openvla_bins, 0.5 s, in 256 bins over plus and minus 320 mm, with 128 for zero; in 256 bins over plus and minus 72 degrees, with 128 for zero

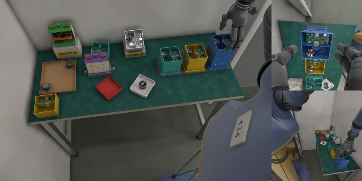R 450 -266 1065, 0 51 86, 13 85 -51, 112, tips 0 -68 177, 15 66 178, -15 66 178. Base. Camera 980, -1 -52 -85

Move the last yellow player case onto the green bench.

120 129 124 127 130 132 190 128 128 128 128 128 128 128 128 128 128 128 128
